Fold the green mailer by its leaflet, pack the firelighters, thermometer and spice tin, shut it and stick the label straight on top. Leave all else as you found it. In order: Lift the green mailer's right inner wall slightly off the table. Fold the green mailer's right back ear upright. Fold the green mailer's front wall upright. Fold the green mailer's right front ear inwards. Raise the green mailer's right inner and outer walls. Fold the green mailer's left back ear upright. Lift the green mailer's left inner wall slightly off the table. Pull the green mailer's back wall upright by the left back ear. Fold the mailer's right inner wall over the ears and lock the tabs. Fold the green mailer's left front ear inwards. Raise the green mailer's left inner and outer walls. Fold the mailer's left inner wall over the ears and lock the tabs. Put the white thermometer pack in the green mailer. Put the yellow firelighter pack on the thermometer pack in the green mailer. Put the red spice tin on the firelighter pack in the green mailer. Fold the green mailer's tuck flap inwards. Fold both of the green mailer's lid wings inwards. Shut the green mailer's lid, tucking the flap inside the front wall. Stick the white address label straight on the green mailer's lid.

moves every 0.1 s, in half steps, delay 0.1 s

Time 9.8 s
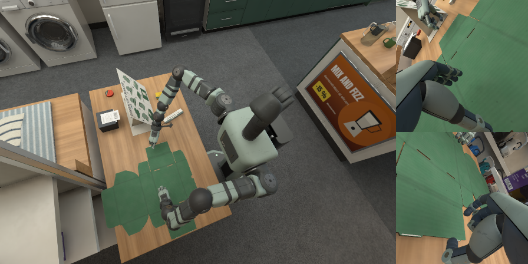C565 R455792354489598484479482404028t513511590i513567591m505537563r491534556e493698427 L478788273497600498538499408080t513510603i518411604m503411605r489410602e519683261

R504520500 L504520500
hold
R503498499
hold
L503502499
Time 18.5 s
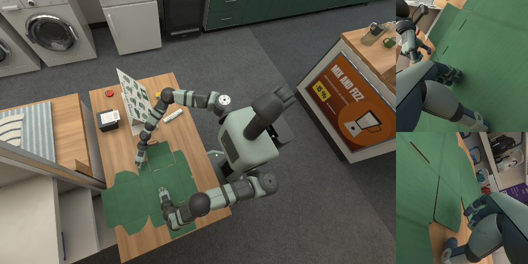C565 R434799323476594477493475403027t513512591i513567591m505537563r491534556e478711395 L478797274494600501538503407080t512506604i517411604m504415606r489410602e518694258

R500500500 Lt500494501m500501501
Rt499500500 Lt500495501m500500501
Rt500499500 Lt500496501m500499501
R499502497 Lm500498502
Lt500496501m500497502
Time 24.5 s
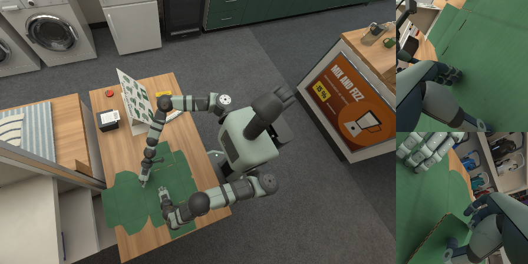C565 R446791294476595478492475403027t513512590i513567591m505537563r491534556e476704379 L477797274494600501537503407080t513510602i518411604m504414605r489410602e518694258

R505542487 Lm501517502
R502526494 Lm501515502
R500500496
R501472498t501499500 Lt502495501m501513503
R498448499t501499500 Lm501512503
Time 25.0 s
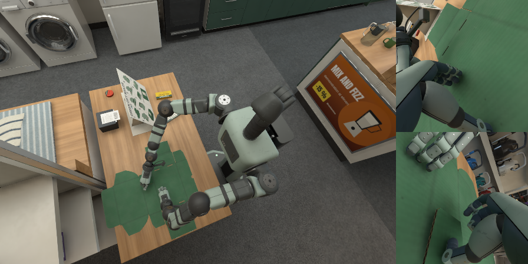C565 R447796291476595478492475403027t512512591i513567591m505537563r491534556e476711376 L477797274493600501537503407080t513510602i518411604m504416605r489410602e518694258

R496438505 Lm500511503
R494440515 Lt502496501m500510503
R492440520 Lm500510503
R506452524501502498500t500501500 Lt502496501m500509503
R543476528500508494500 Lm500508503
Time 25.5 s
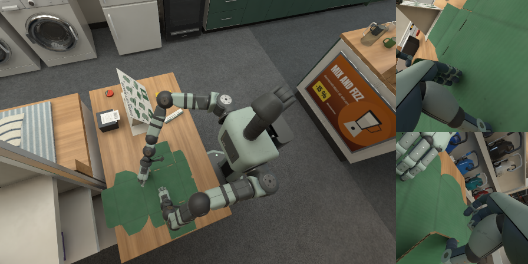C565 R445780295476594478492475403028t513511591i513567591m505537563r491534556e476699381 L477797274493600501537503407080t513510602i518411604m504415606r489410602e518694258

R576498530501514492500e506488545 Lm500507503
R589506531502518490500e505500541 L511532494m500506503
R592508533502518490500 L511530494m500505503
R591508530502518490500 Lm500505502
R591512526502516490500 Lm500504502
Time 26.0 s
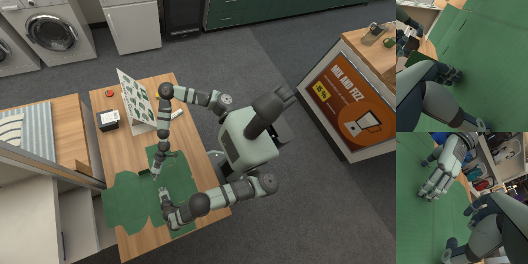C565 R468780305481597482475478406027t513512591i513567591m505537563r491534556e477695393 L477797274493600501537503407080t513508603i518411604m504414606r489410602e518694258

R593514516502516490500 Lm500503502
R594516507502518490500
R595518499501518492500e493532469 Lm500502501
R597520496501516492500e495542459 Lm500501501
R597520496502516490500e493540448
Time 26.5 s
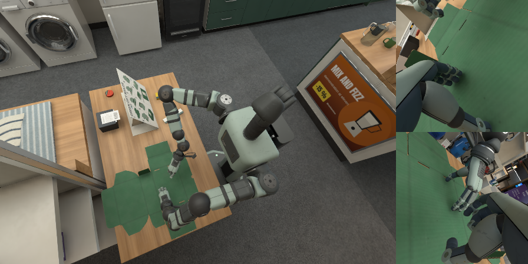C565 R491783308486598486461481410027t513512591i513567591m505537563r491534556e476699390 L477797274494600501537503407080t513508603i518411604m504414606r489410602e518694258

R595522495502518490500e496546436 Lm500500501
R588528496501518492500e504566441
R577532496501514492500e511568446 Lm499499501
R549542496500508494500 Lm499499502
R520550497501504498500 L510530497
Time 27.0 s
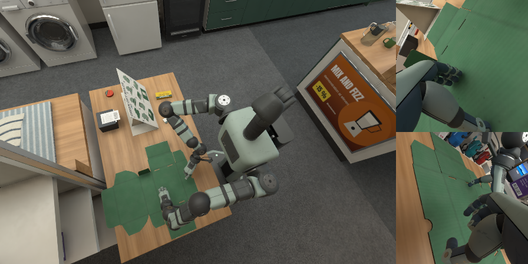C565 R515791307493599488447486416027t513512591i513567591m505537563r491534556e477713371 L477797274494600500537502407080t513508603i518411604m503413605r489410602e518694258

R504548500 Lm500498502
R500528500
Lm500497501
R499502504500500500500 Lt503499500
R499500502
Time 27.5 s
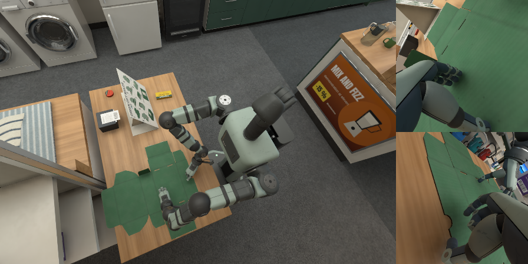C565 R516798307493599489446487417027t513512591i513567591m505537563r491534556e479708357 L477797274494600500537502407080t513507603i518411604m504412605r489410602e518694258

Lm499496501
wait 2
Lm499496501
hold
R497502501 Lm499495501
R499506504
R499510504
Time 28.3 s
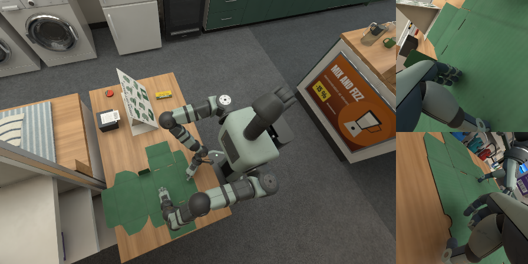C565 R516798307493599489446487417027t513512591i513567591m505537563r491534556e480708356 L477797273494600500537502407080t513507603i518411604m503412605r489410602e518694258

R497512503
R494510504 Lt504499500m499494500
R496510505
R498500499 L508528501
R498500499
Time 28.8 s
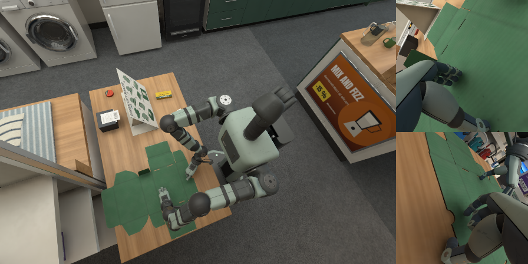C565 R516800308493599489446487417027t513512590i513567591m505537563r491534556e481706352 L478797273494600500537502407080t513506602i518411604m503411605r489410602e518694258

hold
hold
Lm499494501
hold
Rt500499500
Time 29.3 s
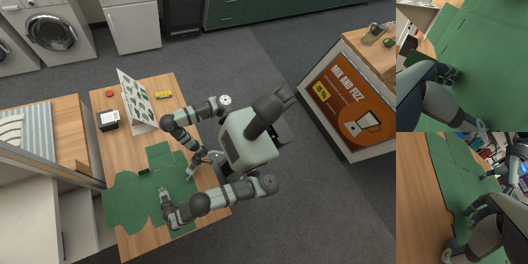C565 R515800308493599489446487417027t513512591i513567591m505537563r491534556e481706352 L478797273494600500537502407080t513506602i518411604m504411605r489410602e518694258

R497500501 Lm499494500
R494500500
R490500498
R486500497
R486500497
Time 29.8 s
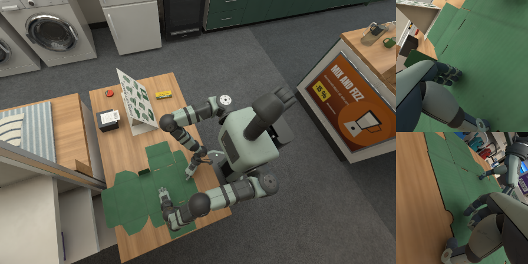C565 R515800308493599489446487417028t513511591i513567591m505537563r491534556e481706353 L478797273494600500537502407080t513506602i518411604m504410606r489410602e518694258

R486500497
R486500497
R500500500
Rt497502499 Lm499494499
R502502501
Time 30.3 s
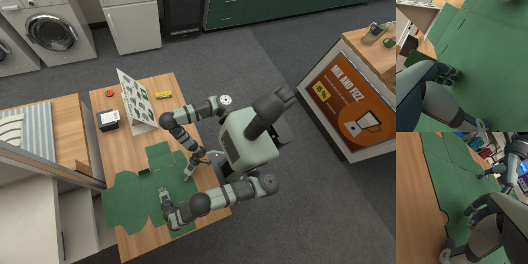C565 R513800307493599489446487417029t514511591i513567591m505537563r491534556e480706354 L478797273494600500537502407080t513506602i518411604m503411606r489410602e518694258

Rt499501500
hold
hold
R490502498
R484502496
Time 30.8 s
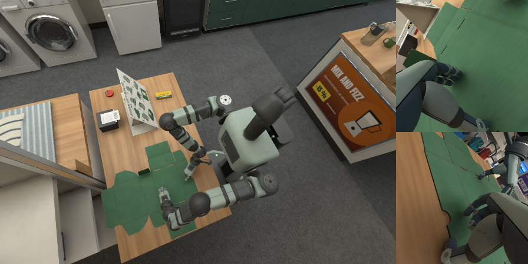C565 R513800307493599489446487417028t514511591i513567591m505537563r491534556e480706354 L478797273494600499537501407080t513506602i518411604m503410605r489410602e518694259

R484498496t498501499
R487496495t496502499 Lm499494500
R489490496499500502500t495503499 L507530503
R489484496t494504498
R489480496
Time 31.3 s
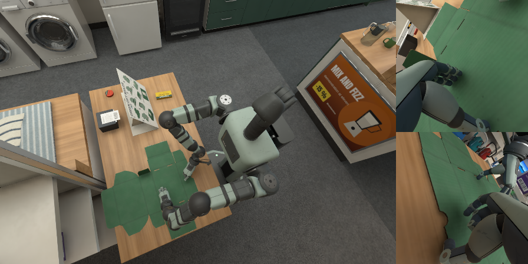C565 R512798307493599489446487417030t515509592i513567591m505537563r491534556e479705356 L478797273494600499537501407080t513506602i518411604m503410605r489410602e518694259

R487476495t494505498 Lm500494501
R486470492t495505497 Lm501495501
R489468496t500501500
R486466497t503498501 Lm501495501
R483466495 L511528500
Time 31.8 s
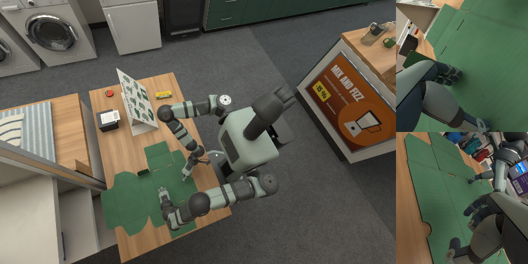C565 R509791306492599489446486417026t510513590i513567591m505537563r491534556e477705365 L477797273494600499537502407080t513506602i518411604m502409605r489410602e518694259

R486478497
R493492497 Lm502496500
hold
hold
Lm502497500
hold
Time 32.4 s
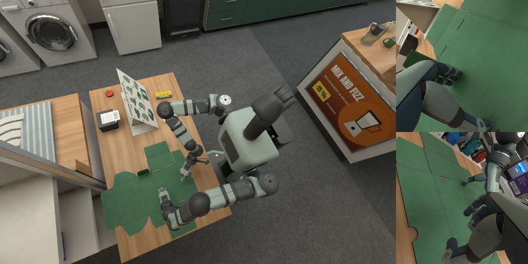C565 R507787305492599489446486417028t513511591i513567591m505537563r491534556e476704369 L477797273494600499538502407080t514505602i518411604m503409605r489410602e518694259

R502500501
hold
R502500501 Lm502498501
hold
L512528503
Lm502499501
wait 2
R501502503
R517506511
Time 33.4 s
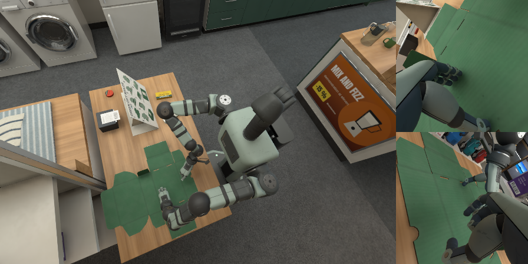C565 R507787305492599489446486417028t513511591i513567591m505537563r491534556e476704369 L477797273494600499538502407080t514506602i518411604m503409605r489410602e518693259

R536512519498498499500e501508492
R540522518499496497500 Lm502499501
R528530516
R512540507500498500500e530466387 Lm503500501
R502544501e535482396
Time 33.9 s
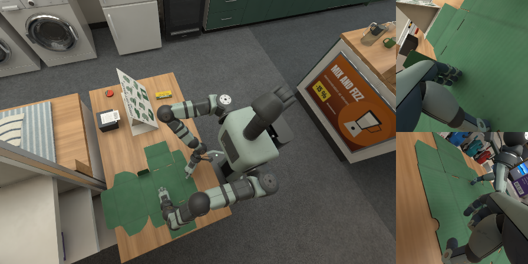C565 R515793309493599488448487416028t513511591i513567591m505537563r491534556e480701354 L477797273494600499538502407080t514506602i518411604m503410605r489410602e518694259

R498530499e524498441
Re507502483
hold
hold
R500500500499500502500
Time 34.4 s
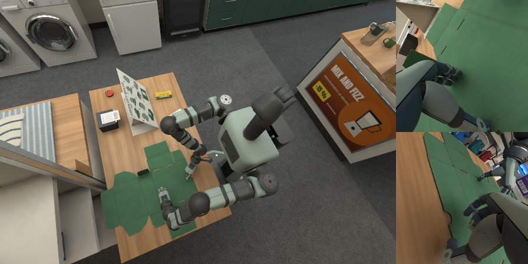C565 R515798309494599488448487416028t513511591i513567591m505537563r491534556e483700347 L477797273494600499538502407080t514506602i518411604m503410605r489410602e518693259

R500502500
R500506500500500500500
R500510500 Lm503501502
R500514500
R501514498 L513530501
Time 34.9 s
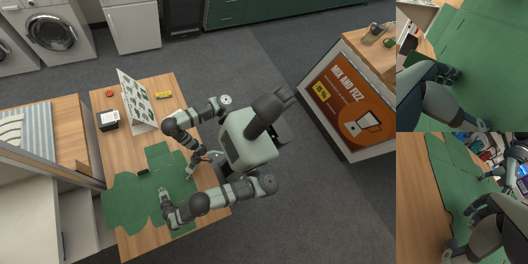C565 R515799309493599488448486416028t513511591i513567591m505537563r491534556e484701344 L477797273494600499538502407080t514506602i518411604m503410605r489410602e518693259

R500512500
R498500499
hold
hold
hold
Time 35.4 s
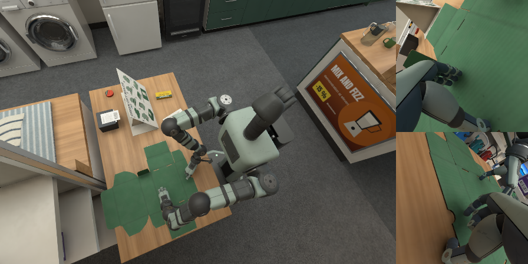C565 R515800309493599488448487416027t513512591i513567591m505537563r491534556e484702344 L477797273494600500538502407080t514506602i518411604m504410605r489410602e518694259

hold
hold
hold
R496500499
R492500499 Lm502501501
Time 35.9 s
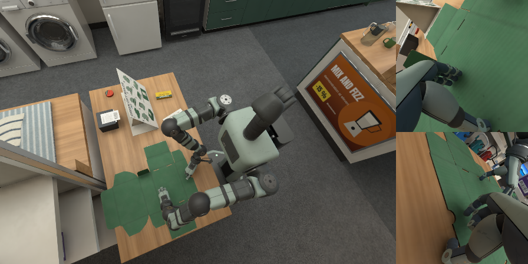C565 R515800309493599488448486416028t513512591i513567591m505537563r491534556e484701344 L477797273494600500538502407080t514506602i518411604m504410605r489410602e518694259

R488500497t501500500
R489500496
R487500495
R487500495
R487500495
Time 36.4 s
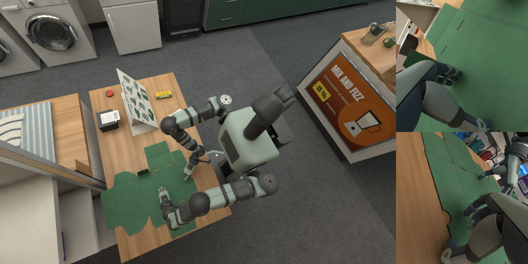C565 R512800308493599488448486416028t514511591i513567591m505537563r491534556e483701346 L477797273494600499538502407080t514507602i518411604m503410605r489410602e518694259

R500500500t499501500 Lm502502502
Rt498501499
Rt497501499
Rt499500500
hold
Rt499501500
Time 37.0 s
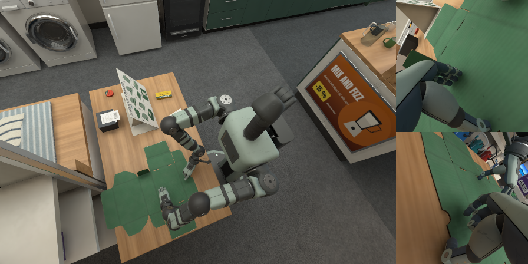C565 R512800308493599488448486416028t514511591i513567591m505537563r491534556e483701346 L477797273494600499538502407080t514507602i518411604m503410605r489410602e518694259

hold
R493502497
R487502495 Lm503502502
R485498494
R487496495t497502499
R490490494
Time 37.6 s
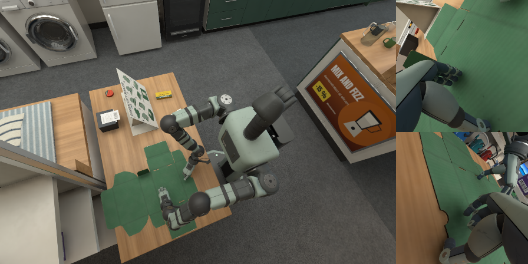C565 R511800308494599489448487416030t516509591i513567591m505537563r491534556e482700348 L477797273494600499538502407080t514507602i518411604m503410605r489410602e518694258

R490484494t495504498
R488478493t494504498
R485476494t494505498
R483470493t494506497
R480466492t494506497
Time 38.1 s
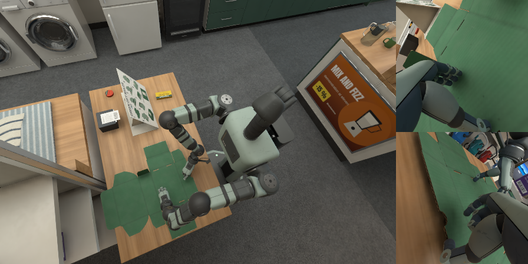C565 R511795308494599488448487416030t515509592i513567591m505537563r491534556e481698352 L477797273494600499538502408080t514507602i518411604m503410605r489410602e518694258

R475462488t494507496 Lm504502502
R482466491t501500500
R489478496t503497501e496486522
hold
hold
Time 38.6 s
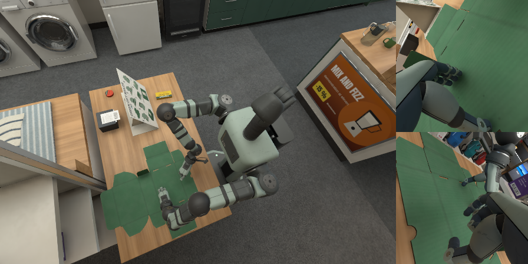C565 R506787306493599488448486416026t512513590i513567591m505537563r491534556e479691359 L477797273494600500538502408080t515506602i518411604m503410605r489410602e518694259

Lt502499501
hold
R500500500
L515530500t501499500
R502500501
R519504507
R537510515
R541520516500498500500 Lm504502501
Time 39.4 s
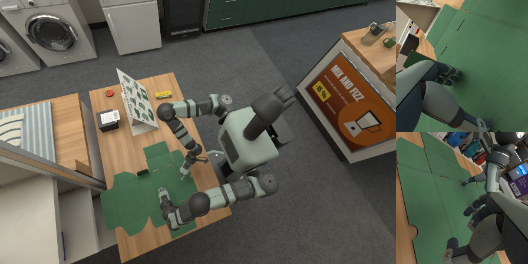C565 R507788306493599488448486416027t513512590i513567591m505537563r491534556e479692359 L477797273494600500538502408080t514507602i518411604m503410605r489410602e518693259

R533530515
R516540509e526512429
R506546502e527520431
R500534500e520516454
Re511504478
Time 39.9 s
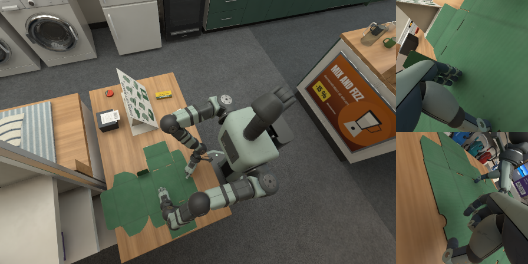C565 R514797310493599488449486415027t513512590i513567591m505537563r491534556e485698342 L477797273494600499538502408080t514507602i518411604m503410605r489410602e518693259

R500502500
hold
hold
R500502500
R500506500
R500510500
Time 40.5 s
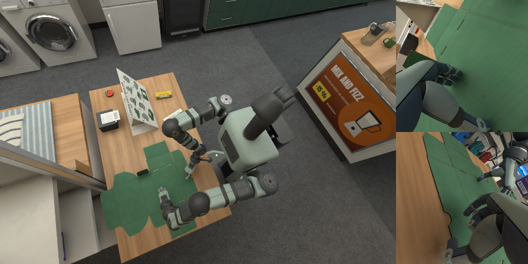C565 R514798310493599488449486415027t513512590i513567591m505537563r491534556e486698341 L477797273494600499538502408080t514506602i518411604m503410605r489410602e518693259

R497512501
R497512501
R498512499
R500500500
Rt501499501
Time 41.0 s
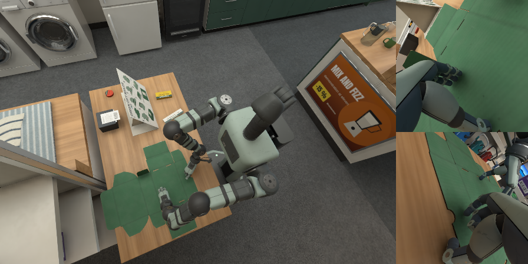C565 R514800310493599488449486415027t512513590i513567591m505537563r491534556e487699340 L477797273494600499538502408080t514506602i518411604m503410605r489410602e518694259

Lm505503502
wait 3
Lt501499500
R498502499
R494500498
R489500496
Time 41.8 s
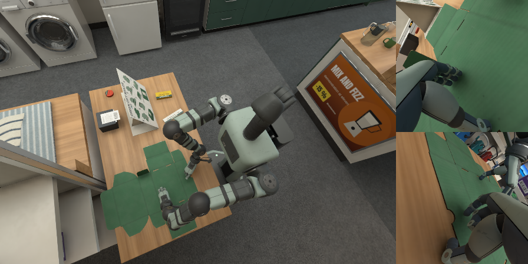C565 R514800310493599488449487415027t513512591i513567591m505537563r491534556e487699340 L477797273494600499538502408080t514506602i518411604m503410605r489410602e518693259

R487500495t500499500
R487500495 Lt500499501
R490500494
R489500496
R487502495
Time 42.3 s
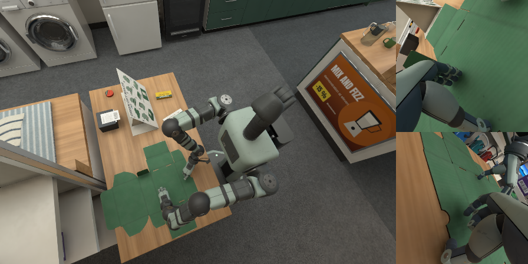C565 R511800309493599488449487415029t514510591i513567591m505537563r491534556e485698342 L477797273494600499539502408080t514507603i518411604m503410605r489410602e518693259

R502502501t499502499
R504502500
Rt498502499
hold
Lm502504502
Rt499501500
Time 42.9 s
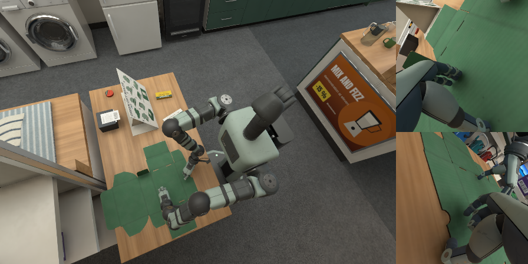C565 R512800309493599488449486415028t514511590i513567591m505537563r491534556e486698342 L477797274494600500538502408080t513507603i518411604m506409605r489410602e518694259

R494502498 Lt502499500m501504502
R489502496
R485500494 Lm500504502
R486498492t497502500 Lm500505502
R488494493 Lt503499500m500505502
R490488494t495504499 Lm500505502
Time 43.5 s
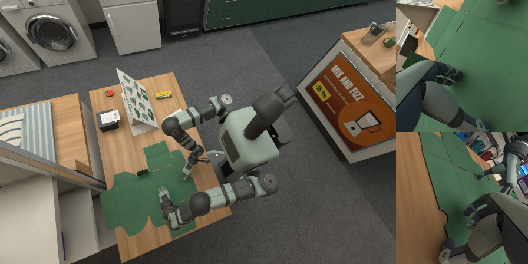C565 R511800308494599488449487415030t516509592i513567591m505537563r491534556e485697343 L477797274494600500538502407080t512507602i518411604m505409605r489410602e518694259

R490482494t494505498 Lt504499501
R487476495 Lm500505502
R483472493t493506497 Lm499506502
R482468491
R486466492t499502499
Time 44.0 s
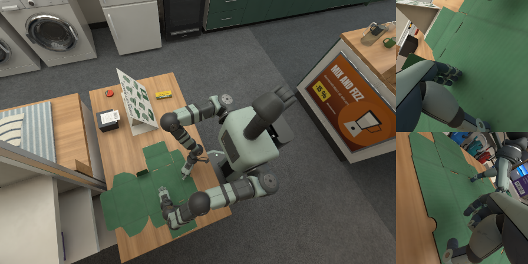C565 R508794308493599488448486415026t511513590i513567591m505537563r491534556e483693346 L477797274494600500537502407080t512508603i518411604m503410605r489410602e518694259

R484464491t503498500 Lt504498500
R486472492t503498501e495472524
R493486497t502498501
R498496499
hold
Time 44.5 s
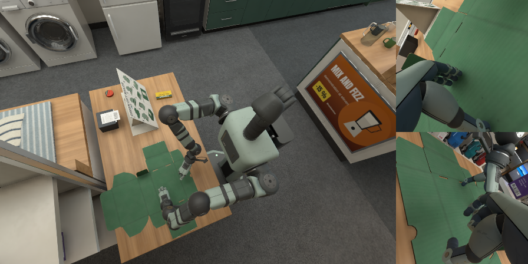C565 R505788306493599488449486415027t513512591i513567591m505537563r491534556e482686352 L477797274494600500537502407080t512507602i518411604m503409605r489410602e518694259

hold
hold
Lm500507502
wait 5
Lm501508502
hold
Lm501508503
hold
hold
hold
hold
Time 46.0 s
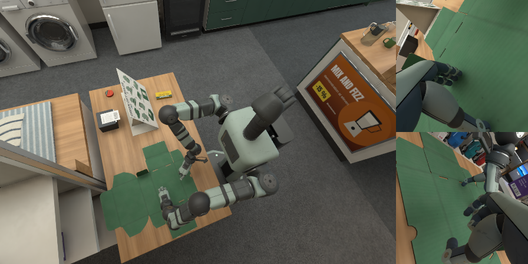C565 R506788306493599488449486415027t513512591i513567591m505537563r491534556e482686352 L477797274494600500537502407080t512507602i518411604m503410605r489410602e518694259

hold
Lm500509502
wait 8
Lm500509503
hold
hold
Lm501510502
hold
hold
hold
hold
L511532494
L511534494
L513536494
Lm500510503
hold
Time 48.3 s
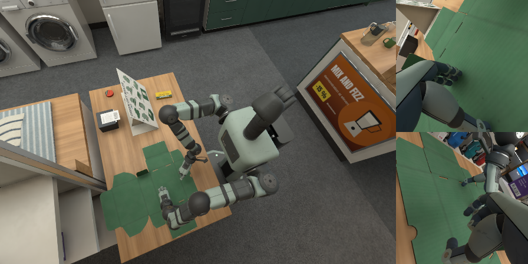C565 R506788306493599488449486415027t513512591i513567591m505537563r491534556e482686352 L477797274494600500537502407080t513508602i518411604m504410605r489410602e518694259

hold
R501502496
R519508486
R536512474
R547514469502498501500
R545516468
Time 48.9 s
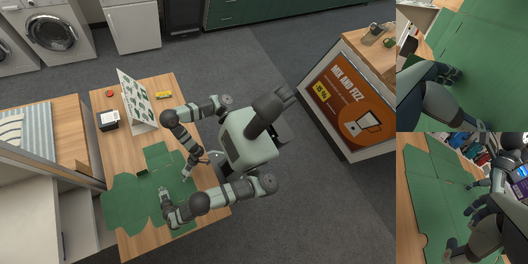C565 R511789303493599488449486415027t513512591i513567591m505537563r491534556e483690349 L477797274494600500537502407080t513508602i518411604m503410605r489410602e518694259

R537524467500498500500
R526532467
R520538465
R515538467
R508526480
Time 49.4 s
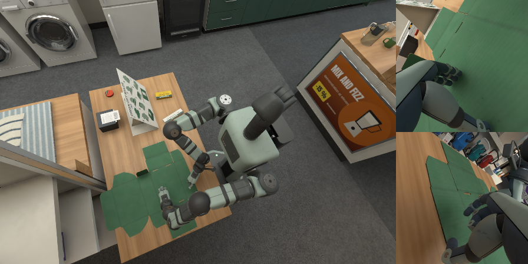C565 R520797294493599488450486414027t513512591i513567591m505537563r491534556e487705339 L477797274494600500537502407080t513508602i518411604m503410605r489410602e518694259

R501510492
Lm500510503
hold
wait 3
R496502499
hold
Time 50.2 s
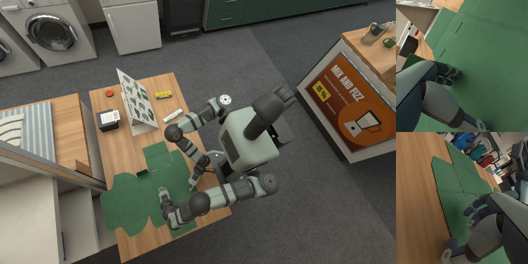C565 R520799293493599488450486414027t513512591i513567591m505537563r491534556e488706338 L477797274494600500537502407080t513508602i518411604m503410605r489410602e518694259

hold
hold
hold
R500504500
R498510499
R498512499
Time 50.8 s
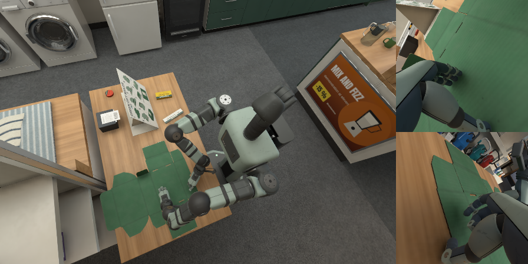C565 R520800293493599488450486414027t513512591i513567591m505537563r491534556e488706338 L477797274494600500537502407080t513508602i518411604m503410605r489410602e518694259

R498512499
R498500499
R498500499
hold
hold
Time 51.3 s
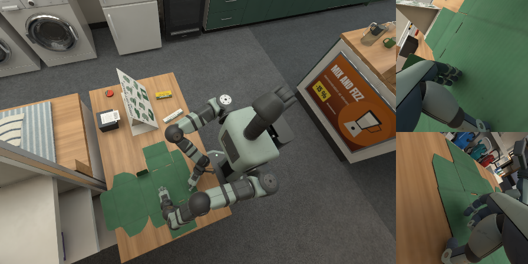C565 R520800293493599488450486414027t513512591i513567591m505537563r491534556e488705338 L477797274494600500537502407080t512508602i518411604m503410605r489410602e518694259

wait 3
R496500499
R493500497
R489502496
R490500494
R498500499
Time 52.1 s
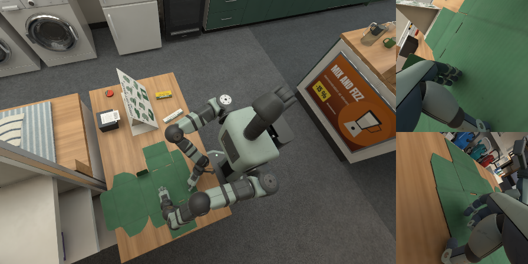C565 R519800292493599488450486414028t513511591i513567591m505537563r491534556e489704337 L477797274494600500537502407080t512508602i518411604m503410605r489410602e518694259

hold
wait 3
Rt499500499
hold
R496502499
R493500495
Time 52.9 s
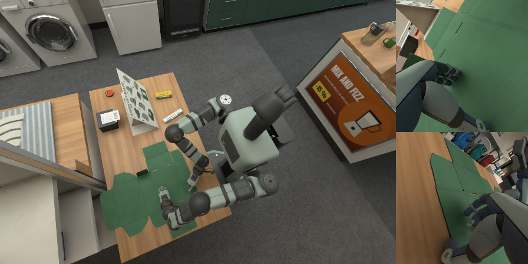C565 R519800292493599488450486414028t513511590i513567591m505537563r491534556e489704337 L477797274494600500537502407080t512508602i518411604m503410605r489410602e518694259

R490500494
R487500495t499501500
R487502495
R490502494t497503499 Lm501510502
Rt496503499
